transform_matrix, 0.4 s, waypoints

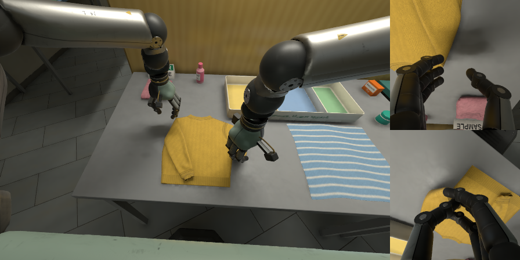R 393 -121 108, -1 1 -100, -56 83 1, 0, tips 0 -1 141, 23 -10 141, 0 10 150, -23 -12 140. L 587 143 86, 2 0 -100, 0 100 0, 40, tips 0 29 145, 23 -28 147, 0 -28 146, -23 -28 147. Base. Head 3 52. Camera 130 4 559, 61 3 -79, 5 -100 0
right matrix: -0.827 -0.562 -0.014 0.393 -0.563 0.827 0.006 -0.121 0.009 0.013 -1.000 0.108; gripper: 0.000; thumb: 0.000 -0.001 0.141; index: 0.023 -0.010 0.141; middle: 0.000 0.010 0.150; ring: -0.023 -0.012 0.140
left matrix: -1.000 0.003 0.016 0.587 0.003 1.000 0.001 0.143 -0.016 0.001 -1.000 0.086; gripper: 0.040; thumb: 0.000 0.029 0.145; index: 0.023 -0.028 0.147; middle: 0.000 -0.028 0.146; ring: -0.023 -0.028 0.147
base: 0.000 0.000 0.000
head: 0.051 0.907

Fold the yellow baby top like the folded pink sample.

right matrix: -0.709 -0.706 -0.009 0.385 -0.706 0.709 0.002 -0.092 0.006 0.008 -1.000 0.100; thumb: 0.000 0.013 0.132; index: 0.023 -0.009 0.141; middle: 0.000 -0.013 0.139; ring: -0.023 -0.013 0.140
left matrix: -1.000 0.008 0.015 0.587 0.008 1.000 0.001 0.143 -0.015 0.001 -1.000 0.086; gripper: 0.041; thumb: 0.000 0.030 0.145; middle: 0.000 -0.028 0.147; ring: -0.023 -0.028 0.146
base: 0.000 0.001 0.000
head: 0.061 0.905
